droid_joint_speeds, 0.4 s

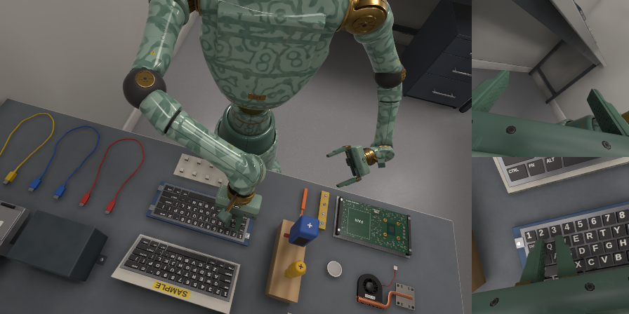R joints 87 10 -105 76 -140 82 63, 566 -40 892, 34 -6 -94, -19 -98 0, 15. L joints -8 43 -19 57 -55 93 -137, 281 331 747, 46 -88 -9, -74 -44 51, 110. Torso joints 354. Base. Camera 786 -64 1658, -49 2 -87, -8 99 7

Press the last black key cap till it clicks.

[-0.04, -0.01, 0.00, -0.07, 0.00, -0.04, -0.02, 0.73, 0.00, 0.00, 0.00, 0.00, 0.00, 0.00, 0.00, 0.00, 0.000, 0.000, 0.000, 0.000]
